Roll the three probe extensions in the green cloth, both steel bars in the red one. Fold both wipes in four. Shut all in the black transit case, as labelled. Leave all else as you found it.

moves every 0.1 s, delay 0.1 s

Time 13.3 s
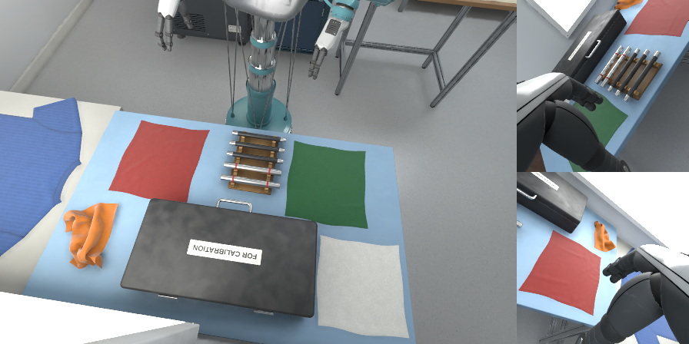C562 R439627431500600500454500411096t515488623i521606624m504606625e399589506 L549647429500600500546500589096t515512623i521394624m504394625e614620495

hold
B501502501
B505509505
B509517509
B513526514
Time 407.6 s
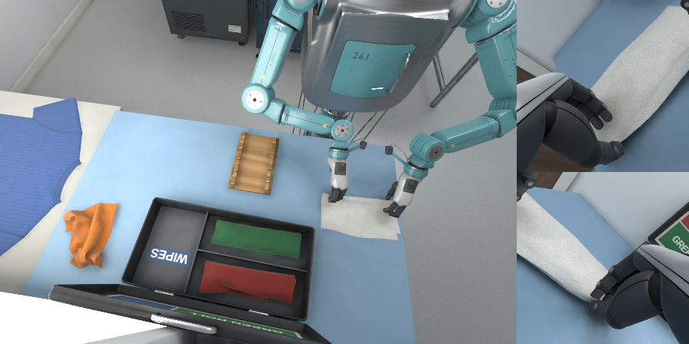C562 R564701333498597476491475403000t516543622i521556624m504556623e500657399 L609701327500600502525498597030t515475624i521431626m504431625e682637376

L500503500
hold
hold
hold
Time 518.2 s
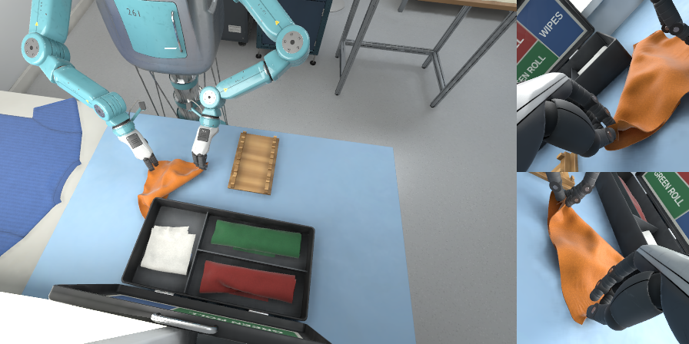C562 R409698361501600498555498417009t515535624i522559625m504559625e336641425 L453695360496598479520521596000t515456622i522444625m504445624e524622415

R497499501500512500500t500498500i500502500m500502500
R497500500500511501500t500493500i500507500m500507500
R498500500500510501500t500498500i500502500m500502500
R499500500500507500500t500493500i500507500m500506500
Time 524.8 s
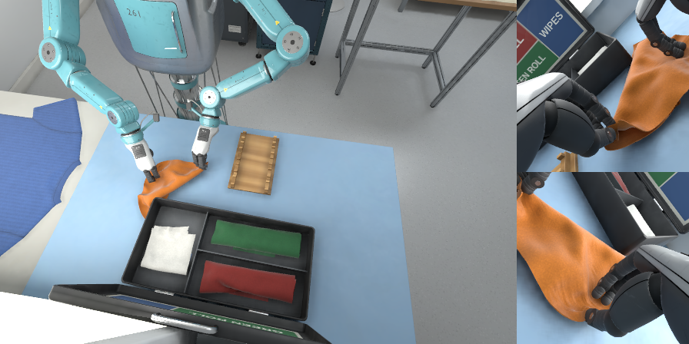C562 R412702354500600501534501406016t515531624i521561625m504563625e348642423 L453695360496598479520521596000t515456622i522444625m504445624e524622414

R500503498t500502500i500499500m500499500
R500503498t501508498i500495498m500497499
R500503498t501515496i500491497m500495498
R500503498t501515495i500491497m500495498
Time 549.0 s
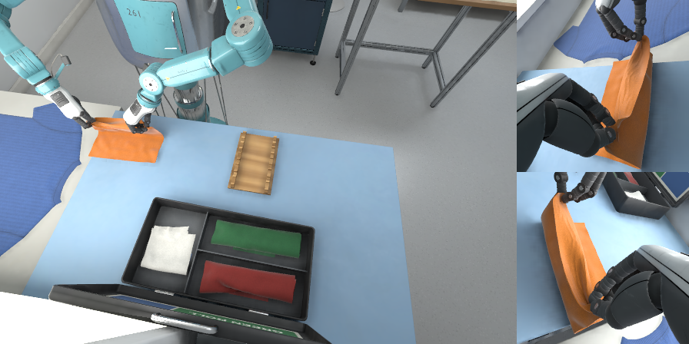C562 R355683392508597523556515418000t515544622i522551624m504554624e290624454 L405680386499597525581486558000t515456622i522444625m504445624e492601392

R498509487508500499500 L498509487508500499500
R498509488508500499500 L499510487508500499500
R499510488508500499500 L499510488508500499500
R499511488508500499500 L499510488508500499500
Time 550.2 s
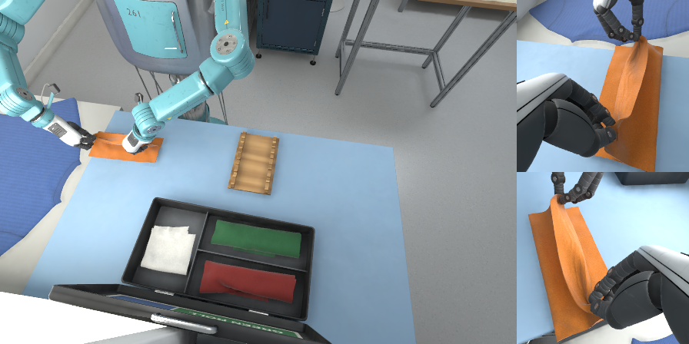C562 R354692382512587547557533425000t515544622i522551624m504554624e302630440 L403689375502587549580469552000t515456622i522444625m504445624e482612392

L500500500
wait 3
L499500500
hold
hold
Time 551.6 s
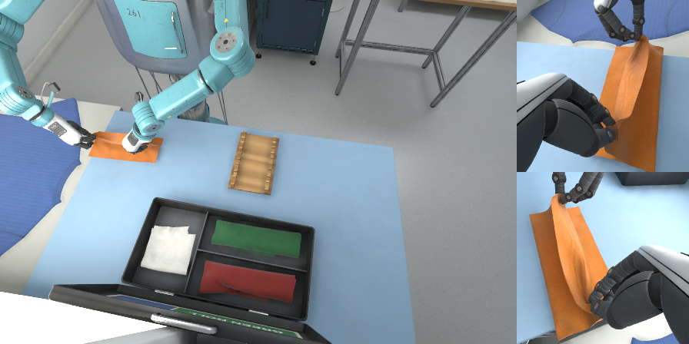C562 R354691383511588546557532424000t515544622i522551624m504554624e300629441 L403688376502588547580470552000t515456622i522444625m504445624e483609392

R502490509495500500500 L501490510495500501500
R501489510494500500500 L501488512495500501500
R501488511494500501500 L502488513495500501500
R501489511494500501500 L502489513494500501500
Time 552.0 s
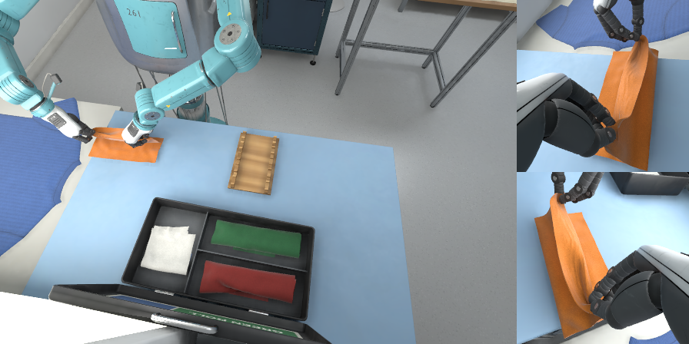C562 R355687387510592539556527422000t515544622i522551624m504554624e296627447 L404684381501591541580475555000t515456622i522444625m504445624e487603391

R502490512494500501500 L502489512493500501500
R502490513493500500500 L502490513493500501500
R502491513492500500500 L501491515493500501500
R502492514492500501500 L502492516493500500500e505492501
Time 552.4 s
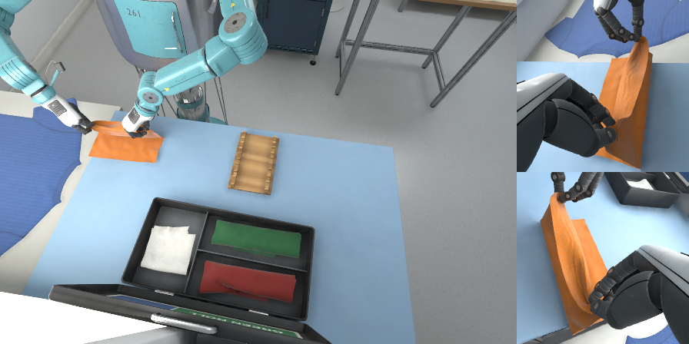C562 R355682392509595529556519419000t515544622i522551624m504554624e291624453 L404680386499595531580483557000t515456622i522444625m504445624e490598392

R502494515492500501500 L502493515492500501500e505495501
R501497515492500501500 L502495515492500501500e508502502
R502501515493500501500 L502499516493500501500
R502503514494499501500 L502502516493500501500
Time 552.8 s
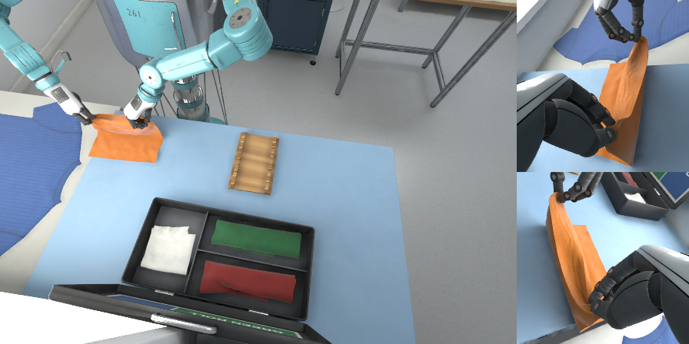C562 R356680397507598517555510417000t515544622i522551624m504554624e287622461 L405677392498598519581490558000t515456622i522444625m504445624e493598392

R501506513495500501500 L502505514494500501500
R501506511496500501500 L501506511495500501500
R501504508497500500500 L501505508497500500500
R501503505498500500500 L501503506498500500500
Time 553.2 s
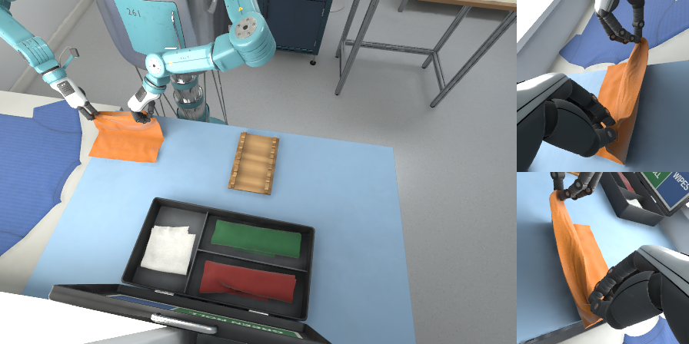C562 R357683402506599510556505417000t515544622i522551624m504554624e286622465 L406679397496599511581496559000t515456622i522444625m504445624e495604393

R501502503499500500500
L500501501499500500500
hold
hold
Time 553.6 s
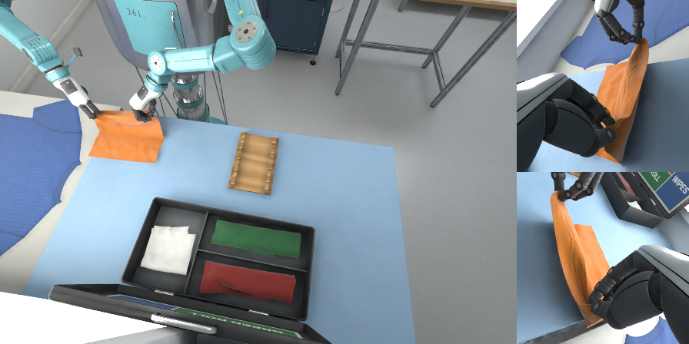C562 R357683403506599508556504417000t515544622i522551624m504554624e286622466 L406680398496599509581498559000t515456622i522444625m504445624e495605393

hold
L500501500
R500501500 L500502501
R500503501 L500504501
R500504502 L500505502
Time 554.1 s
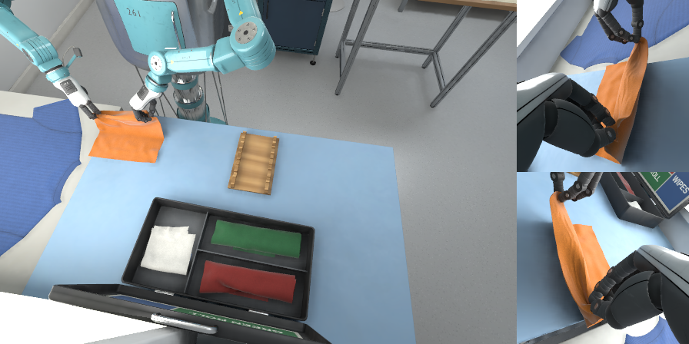C562 R357684404506599508556504417000t515544622i522551624m504554624e286622466 L406680399496599509581498559000t515456622i522444625m504445624e495606394

R500505502 L500505502
R500505502 L501504502
R500503502 L501503501
R500502501 L500503500
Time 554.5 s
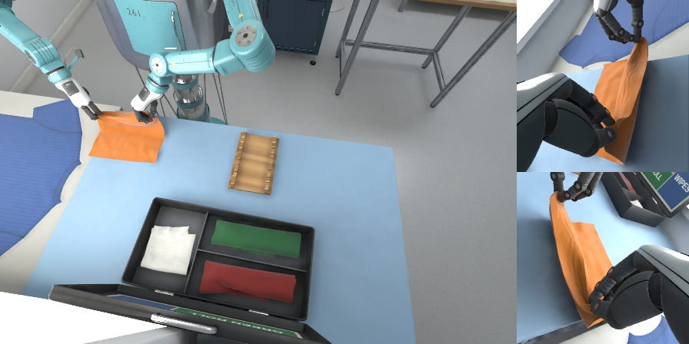C562 R357686404506599508556504417000t515544622i522551624m504554624e286623466 L406682399496599509581498559000t515456622i522444625m504445624e495607394

L500502500
hold
hold
R500499498 L500499498501500500500
R500498495501500500500 L499498495502500500500
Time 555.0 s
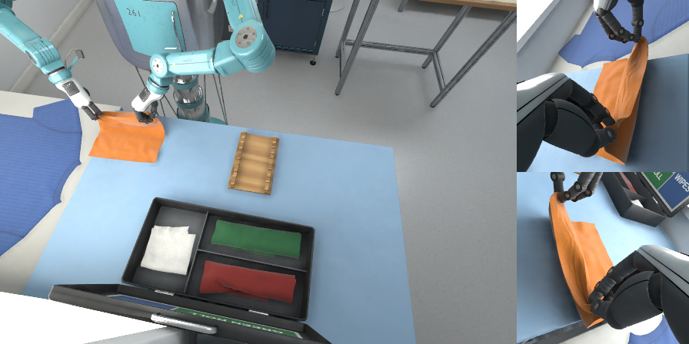C562 R357686404506599509556504417000t515544622i522551624m504554624e286623466 L406683399496599510581497559000t515456622i522444625m504445624e495607394

R499498492503500500500 L499497491504500499500
R498499489505500500500 L499498488505500499500e495484496
R498499486506500499500e504499484 L498499485506500499500e493484496
R498500485507500499500 L498500483508500499500
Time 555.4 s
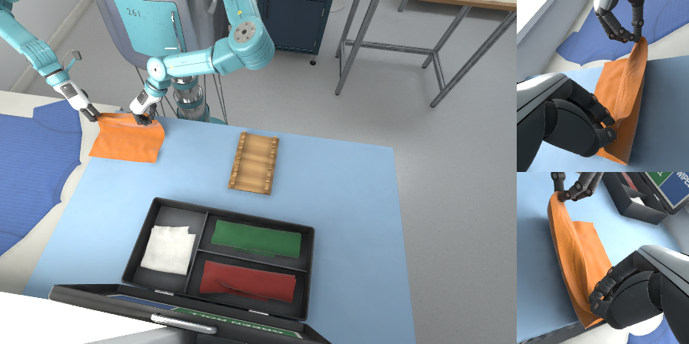C562 R357685401506599514556508417000t515544622i522551624m504554624e287623462 L406682395497599516581493559000t515456622i522444625m504445624e493602392

R498502484508500499500 L497501482509500499500
R498504484509500499500 L498503482509500499500
R498505484508500499500 L498505483508500499500
R498506485508500499500 L498507484508500499500
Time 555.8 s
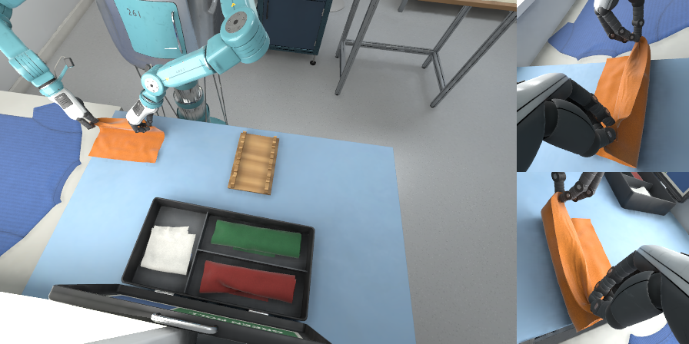C562 R356686394508596526556517419000t515544622i522551624m504554624e291625454 L405683388499596528580484557000t515456622i522444625m504445624e488597391

R498507486508500499500 L498508485508500499500
R498508486507500499500 L498509485507500499500
R498509487507500499500 L498510486507500499500
R498510488507500499500 L498511486507500499500
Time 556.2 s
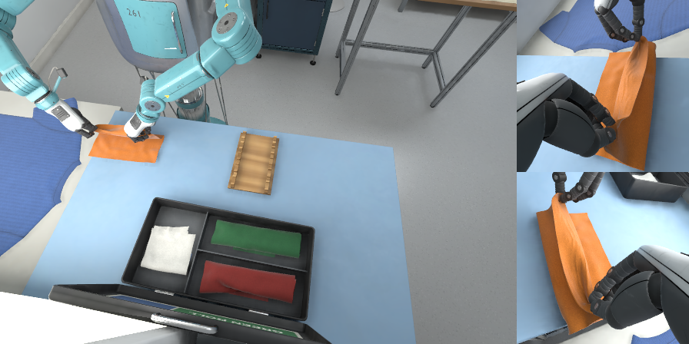C562 R355689389510593537556525421000t515544622i522551624m504554624e296627447 L404686382500592539580477555000t515456622i522444625m504445624e484601391

R499511488507500499500 L499512487508500499500
R499511488508500500500 L499512488508500499500
R498511490508500500500 L499512490507500499500
R499510492506500499500 L499510491506500499500
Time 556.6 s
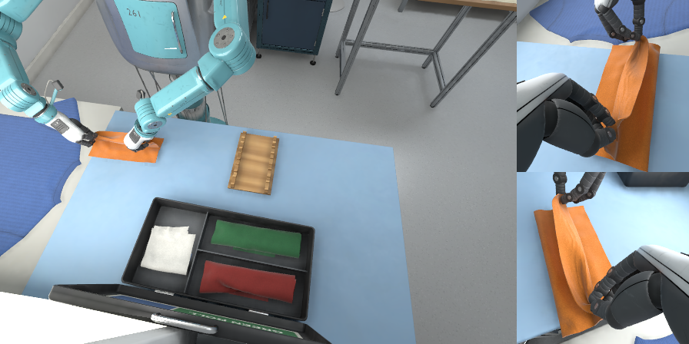C562 R354694384511587547557534425000t515544622i522551624m504554624e302630440 L403691377502587549580469552000t515456622i522444625m504445624e481611392

R499507494505501499500 L499508494505500500500
R499504496503501500500 L499506496503500500500
R500502498501500500500
hold
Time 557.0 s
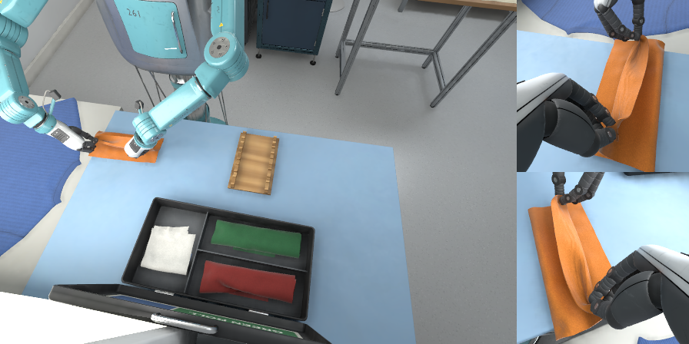C562 R354696382512584553557538427000t515544622i522551624m504554624e305631437 L403694375502584555580465550000t515456622i522444625m504445624e478615392

hold
hold
R499501499501502500500 L501500498501498500500
R499501497502504500500 L500501496502496500500
R499501495503506499500 L500501494503493500500
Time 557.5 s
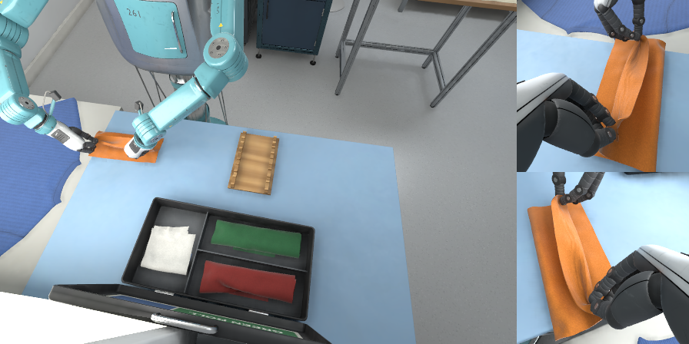C562 R354696382513583553556538426000t515544622i522551624m504554624e306631437 L403694374501583556579465551000t515456622i522444625m504445624e478615392

R498500494504508499500 L500501493504491500500
R498501493505511499500 L501502491504490500500
R498501492505512499500 L500502490505489500500e497500500
R497502493505512498500 L500503491505487500500
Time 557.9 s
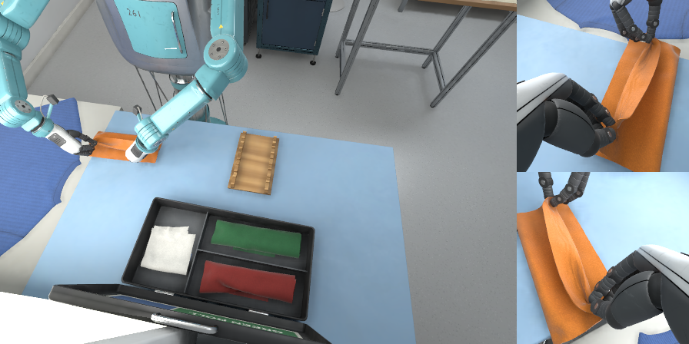C562 R353697379522580556546542422000t515544622i522551624m504554624e307631436 L403695371494580560571462559000t515456622i522444625m504445624e477616393

R497502493504513498500 L501503491505487500500
R498503493504513498500 L501504492505487501500
R498503494505512498500 L501505492505488501500
R498503494504511498500 L501506493505489501500
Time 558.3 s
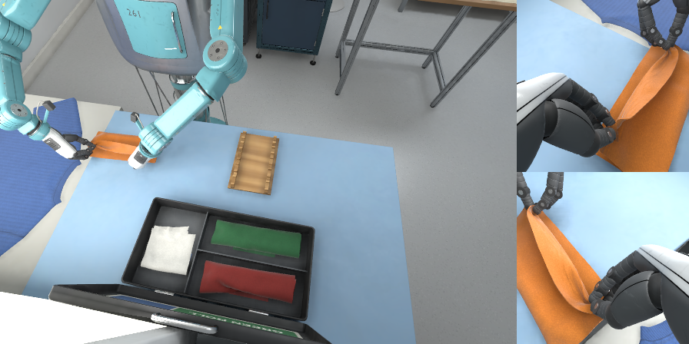C562 R353697376535575556532547418000t515544622i522551624m504554624e308632435 L402696368481575564559457568000t515456622i522444625m504445624e477618393

R498503495503510498500 L500504494504490501500
R498503497502507499500 L500503496503493501500
R499502498502505499500 L501502497502495501500
hold
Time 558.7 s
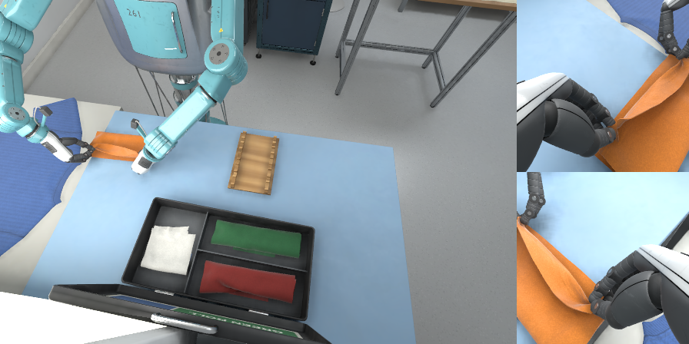C562 R352698374544571555523550416000t515544621i522551624m504554624e308633436 L402697366472571565551454572000t515456622i522444625m504445624e478620394

hold
hold
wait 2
R499498502t502509497i499493498m500497499
R498496505t501502500i499499500m501500500
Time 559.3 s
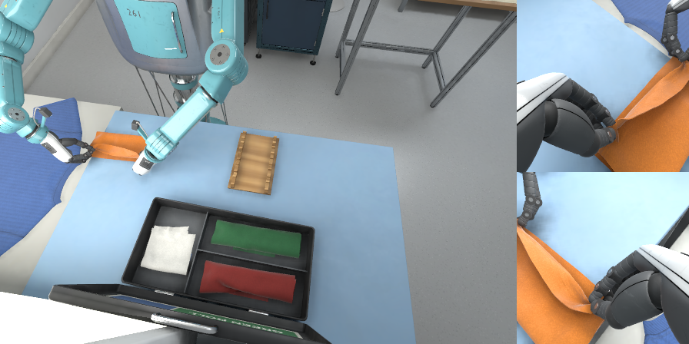C562 R352699374545571554522550416000t515544622i522551624m504554624e308633436 L402698365471570565550453573000t515456622i522444625m504445624e478620394

R498496506t501488502i500510501m500509501
R498496505t500491502i500506501m500504501
R498494502t500486502i500510501m500508501
R497491499t500494501i499504500m500503500e497493499
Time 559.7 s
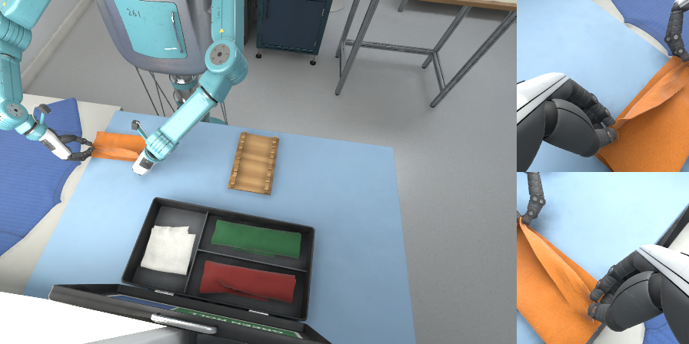C562 R351697376545571554522550416008t515536624i522558625m504560625e305632438 L402698365471570565550454573000t515456622i522444625m504445624e478620394

R498487496t500492501i499508500m500507500e497491496
R499485495500501501500t500498500i500502500m500502500
R501487497497504504500t500494500i500506500m500506500
R503491499493506507500t500498500i500502500m500502500
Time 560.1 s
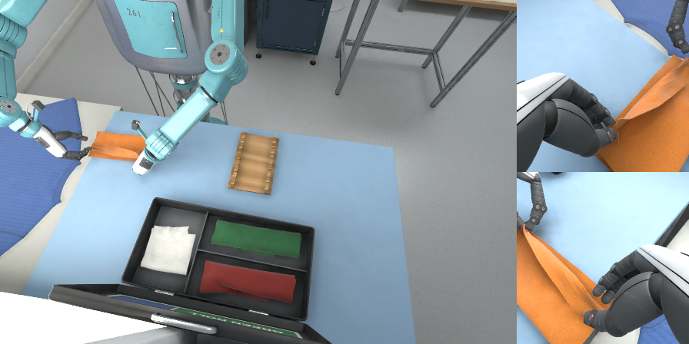C562 R351691375545572553520550416022t515529624i521565625m504565625e303629438 L402698365471570565550453573000t515456622i522444625m504445624e478620394

R505495502491507509500t500493500i500507500m500506500
R507496503491509510500t500498500i500502500m500502500
R508496503491509510500t500493500i500506500m500506500
R508496503491508510500t500498500i500502500m500502500
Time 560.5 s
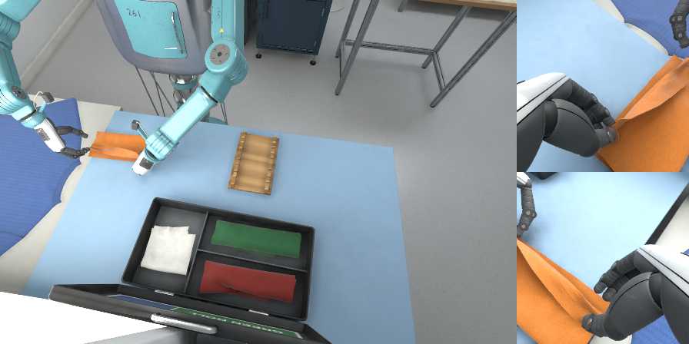C562 R353689375539584539503541409032t515523624i521570625m504570625e298626442 L402698365471570565550454573000t515456622i522444625m504445624e478620394

R509497503491508510500t500493500i500507500m500507500
R509498504491509510500t501498500i500502500m500502500
R509498504491509510500t501493500i500506500m500506500
R510498503491509511500t500498500i500501500m500501500
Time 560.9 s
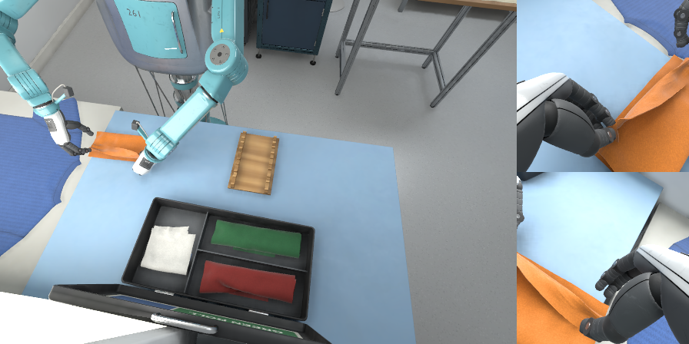C562 R356688376530593522486527405043t515518624i521576625m504576625e298627444 L402698365471570565550453573000t515456622i522444625m504445624e478620394

R510498503491509511500t500493500i500506500m500506500
R510498503491509510500t500498500i500502500m500502500
R510498504491508510500t500494500i500507500m500507500
R510498503491508510500t500498500i500502500m500502500
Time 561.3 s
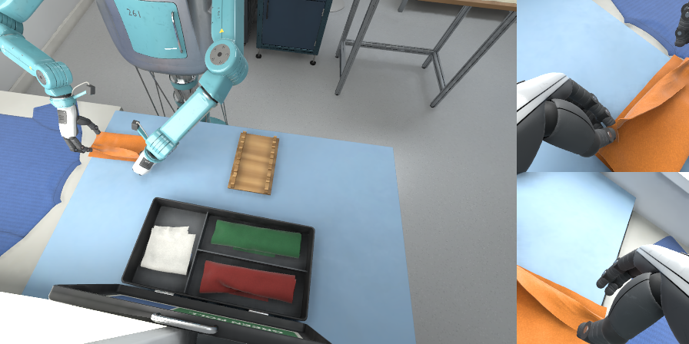C562 R360688377516598506471511405053t515513624i521581625m504581625e302631442 L402698365471570565550453573000t515456622i522444625m504445624e478620394

R510498503491509511500t500494500i500506500m500506500
R510499503491509511500t500498500i500502500m500502500
R509499503491507509500t500495500i500505500m500505500
R508499503493506508500t500497500i500502500m500502500e516507491
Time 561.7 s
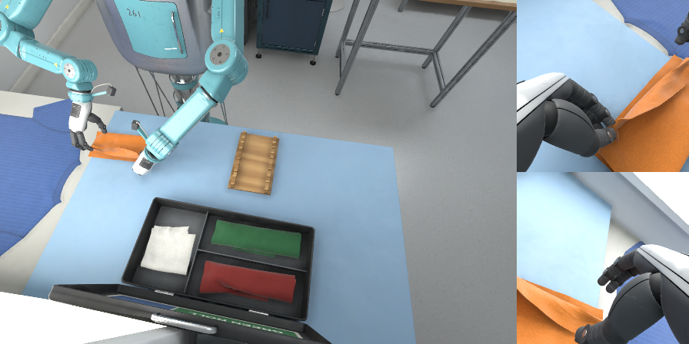C562 R364687377501600492459493409062t515508625i521586626m504586625e309636438 L402698365471570565550453573000t515456622i522444625m504445624e478620394

R506499502495505506500t500496500i500503500m500503500e514504491
R504499501496504504500t500498500
hold
hold
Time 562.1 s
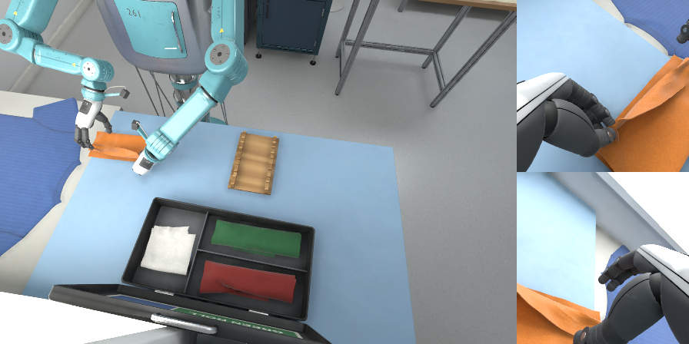C562 R366686378492598484454483413069t515505625i521589626m504589625e313638435 L402698365471570565550453573000t515456622i522444625m504445624e478620394

R500500500
hold
R501500500
R503502499
R507503499500499501500
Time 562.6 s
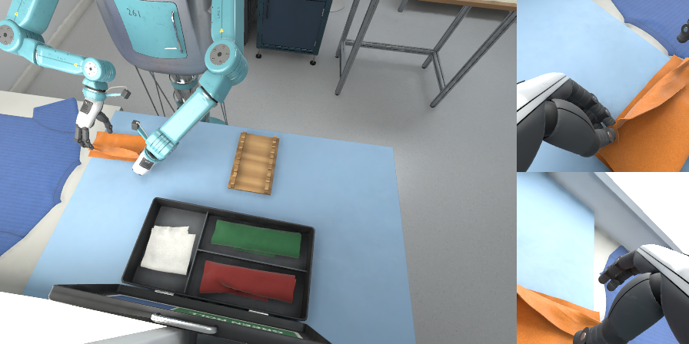C562 R366687378492598484454483413070t515504625i521589626m504589625e314638435 L402698365471570565550454573000t515456622i522444625m504445624e478620394

R511505498500498501500
R514506497500498500500
R518507496500498500500
R520508496500497500500
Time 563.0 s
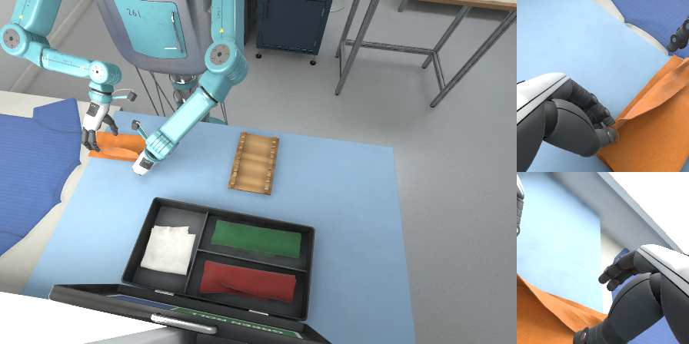C562 R372689376492598484456482412070t515504625i521589626m504589625e319640433 L402698365471570565550453573000t515456622i522444625m504445624e478620394

R521509496500497500500
R521509496500497500500
R520509495500497500500e516502493
R518510494500497500500
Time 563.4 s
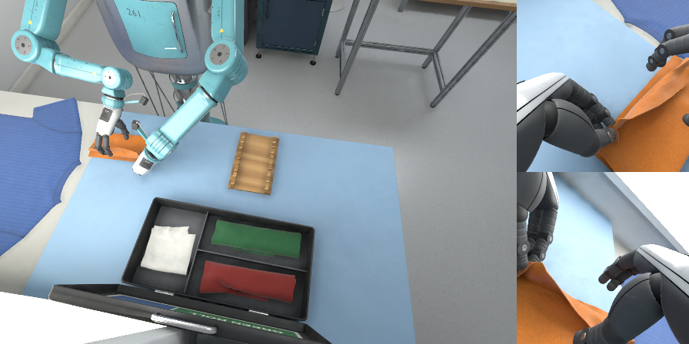C562 R381693375493598484460483410070t515504625i521589626m504589625e326643430 L402697365471570565550454573000t515456622i522444625m504445624e478620394

R513512492
R508512491
R505510492
R502507494
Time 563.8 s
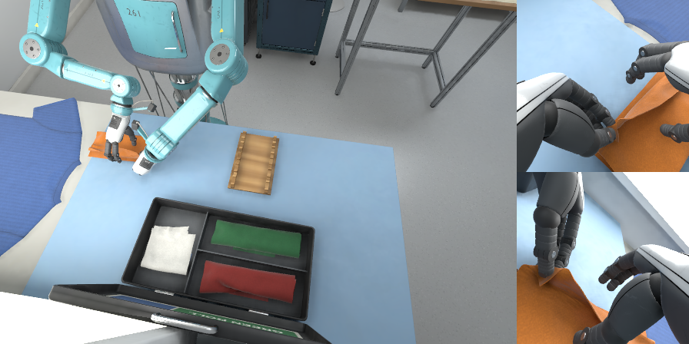C562 R385698371493598484462483409070t515504625i521589626m504589625e331644429 L402698365471570565550453573000t515456622i522444625m504445624e478620394

R500503496
R499501496
R497500495
R496500494
